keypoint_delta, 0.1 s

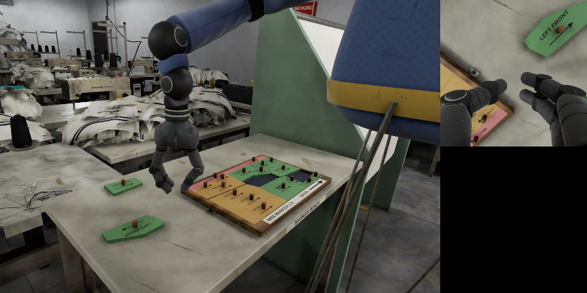R -98 342 653, 0 100 0, -100 0 5, 20, tips 0 -22 177, 15 20 178, -15 21 178. Base. Camera 427, 2 33 94, 100 -5 0

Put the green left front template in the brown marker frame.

R463500463504500497496500502t500500500i500500500m500500500 B500500500
